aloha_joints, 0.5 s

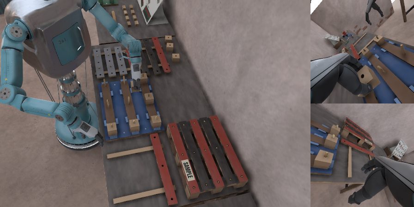R joints 47 48 -40 79 55 -59 6, 580 -360 147, 0 0 -100, 98 20 0, 82, tips 15 -2 125, 21 95 126, 4 95 126. L joints 47 12 -36 84 40 -77 -8, 548 57 162, 0 1 -100, -71 71 0, 45, tips 15 -15 124, 21 -74 126, 4 -75 125. Torso joints 417. Base. Camera 1136 -761 1245, -30 55 -78, 85 53 5
[0.816, 0.204, -0.621, 1.472, 0.691, -1.348, -0.140, 0.47, 0.015, -0.015, 0.124, 0.021, -0.074, 0.126, 0.004, -0.075, 0.125, 0.826, 0.833, -0.692, 1.384, 0.967, -1.033, 0.106, 0.85, 0.015, -0.002, 0.125, 0.021, 0.095, 0.126, 0.004, 0.095, 0.126, 0.417, 0.000, 0.000, 0.000]

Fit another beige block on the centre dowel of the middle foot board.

[0.839, 0.117, -0.743, 1.414, 0.623, -1.281, -0.014, 0.31, 0.016, -0.034, 0.121, 0.020, -0.064, 0.124, 0.004, -0.069, 0.124, 0.826, 0.833, -0.691, 1.385, 0.968, -1.033, 0.106, 0.86, 0.015, -0.002, 0.125, 0.021, 0.095, 0.126, 0.004, 0.095, 0.126, 0.417, 0.000, 0.000, 0.000]
